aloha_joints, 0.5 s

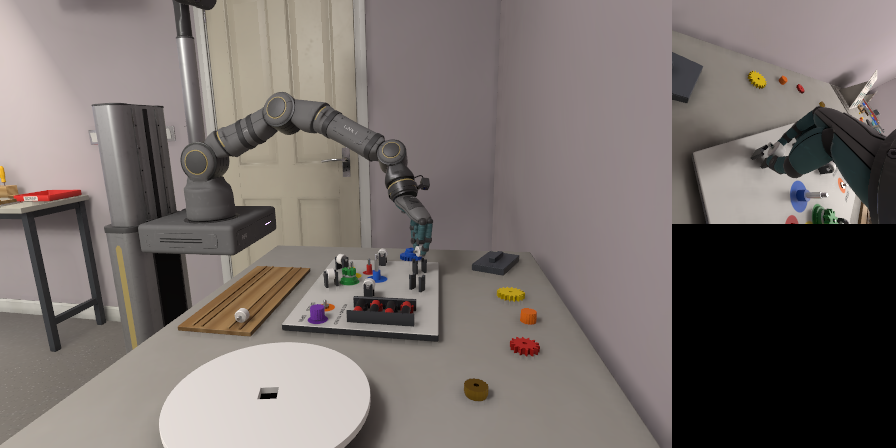R joints -4 58 -23 63 -16 40 65, 644 -160 66, 0 0 -100, 51 -86 0, 9, tips 13 23 104, 13 52 105, 6 37 53. Torso joints 582. Base. Camera 691 -1020 319, -25 94 -22, 97 25 -5
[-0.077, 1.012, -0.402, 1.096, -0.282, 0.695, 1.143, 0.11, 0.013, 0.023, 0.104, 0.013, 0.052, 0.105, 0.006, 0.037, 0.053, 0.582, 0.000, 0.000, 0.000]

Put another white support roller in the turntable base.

[-0.075, 1.020, -0.404, 1.104, -0.283, 0.680, 1.146, 0.00, 0.014, 0.034, 0.101, 0.015, 0.042, 0.101, 0.006, 0.037, 0.053, 0.582, 0.000, 0.000, 0.000]
